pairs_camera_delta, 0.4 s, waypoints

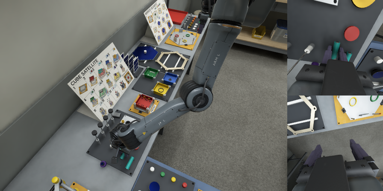R 444 -514 1288, -1 65 76, 43 -69 59, 94. L -100 294 858, -1 65 76, 90 33 -27, 25. Base. Camera 862, 0 -65 -76

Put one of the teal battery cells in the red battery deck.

R: position x=+0 y=+0 z=+0 | L: position x=+1 y=+1 z=-1 rotation rx=-0.1 ry=+0.0 rz=+0.0 grip=+5 | base forward=+0 left=+0 turn_left=+0.0
